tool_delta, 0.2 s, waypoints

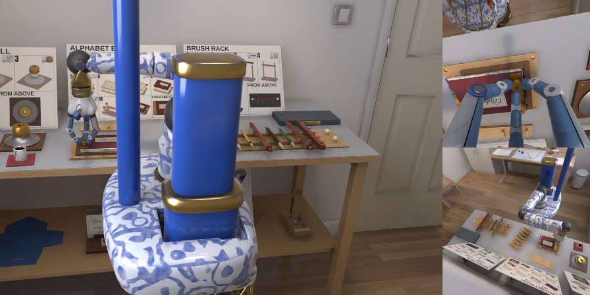R -402 624 1392, 1 100 1, -90 0 43, 15, tips 0 -16 146, 15 8 146, -12 6 146. Base. Camera 1476, 3 41 91, 100 -6 0

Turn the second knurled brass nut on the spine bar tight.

R501500501500500536485t500519489i475484482m525489483 B500500500
